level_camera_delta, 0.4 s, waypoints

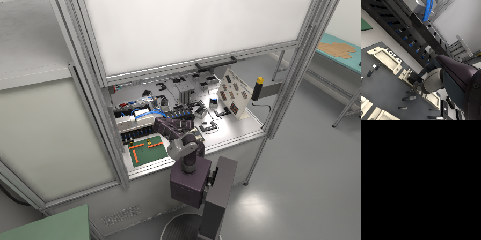R 22 1200 1130, 3 99 10, -37 -8 93, 6, tips 13 27 104, 13 55 105, 5 37 53, -9 35 47, -18 35 43. Base. Camera 1252, 0 69 72, 100 0 0

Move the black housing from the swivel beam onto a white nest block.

R497506499500500503494t501513495i502485495m500500500r500500500l500500500 B500500500
